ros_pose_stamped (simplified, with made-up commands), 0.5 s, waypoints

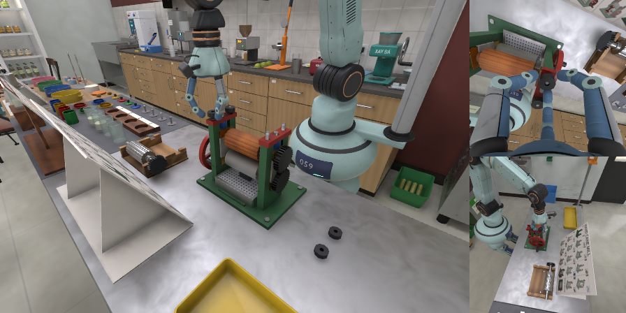R 403 -134 230, -1 1 -100, -18 -98 0, 35, tips 0 -26 147, 22 13 147, -22 13 147. Base. Camera 751 278 424, -61 -59 -52, -69 72 -1
pose: {position: {x: 0.4027, y: -0.1342, z: 0.2300}, orientation: {x: -0.996, y: 0.092, z: 0.005, w: 0.002}}
gripper: {position: 0.0353}
thumb: {thumb_x: 0.0000, thumb_y: -0.0257, thumb_z: 0.1468}
index: {index_x: 0.0222, index_y: 0.0130, index_z: 0.1467}
middle: {middle_x: -0.0221, middle_y: 0.0126, middle_z: 0.1468}
base: {forward: 0.0000, left: 0.0000, turn_left: 0.000}

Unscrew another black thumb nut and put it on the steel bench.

pose: {position: {x: 0.4028, y: -0.1342, z: 0.2300}, orientation: {x: -0.772, y: 0.635, z: 0.005, w: -0.001}}
gripper: {position: 0.0243}
thumb: {thumb_x: 0.0000, thumb_y: -0.0198, thumb_z: 0.1468}
index: {index_x: 0.0182, index_y: 0.0100, index_z: 0.1467}
middle: {middle_x: -0.0171, middle_y: 0.0096, middle_z: 0.1468}
base: {forward: 0.0000, left: -0.0001, turn_left: 0.000}
